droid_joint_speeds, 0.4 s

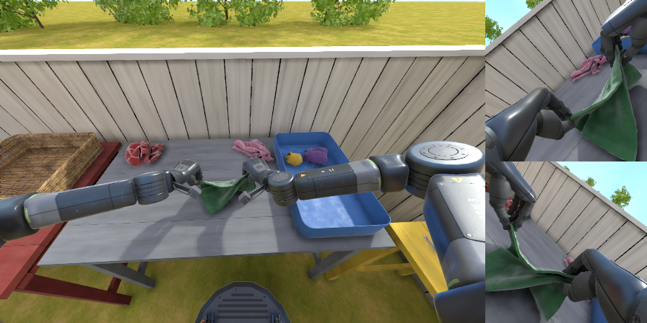R joints 89 33 -113 116 6 -55 97, 497 -16 898, 38 18 -91, 81 40 42, 3, tips 15 35 125, 21 53 126, 2 54 127, -12 47 122, -27 49 109. L joints 71 59 -89 125 21 -55 72, 477 168 899, 27 -8 -96, -92 26 -29, 0, tips 17 -37 125, 21 -52 126, 5 -50 126, -12 -47 122, -27 -49 109. Torso joints 293. Base. Head 0 43. Camera 95 1 1385, 70 0 -71, 0 -100 0

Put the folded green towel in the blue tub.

[0.00, 0.00, 0.00, 0.00, 0.01, 0.00, 0.00, 1.00, 0.000, 0.000, 0.000, 0.000, 0.000, 0.000, 0.000, 0.000, 0.000, 0.000, 0.000, 0.000, 0.000, 0.000, 0.000, -0.31, -0.02, -0.10, 0.08, -0.68, -0.02, 0.37, 1.00, 0.000, 0.000, 0.000, 0.000, 0.000, 0.000, 0.000, 0.000, 0.000, 0.000, 0.000, 0.000, 0.000, 0.000, 0.000, 0.000, 0.000, 0.000, 0.000, 0.00, 0.00]
